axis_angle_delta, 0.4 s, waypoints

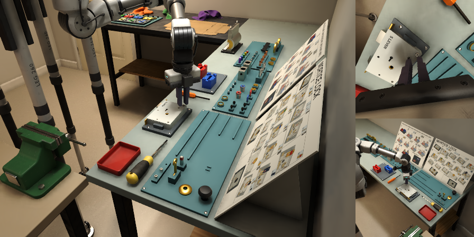R 635 14 54, 0 0 -100, 64 77 0, 13. Camera 967 -723 529, -36 75 -56, 91 42 -2

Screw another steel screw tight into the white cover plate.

position: 1.5 -6.5 0.4; rotation: 0.00 0.00 1.00 24.1
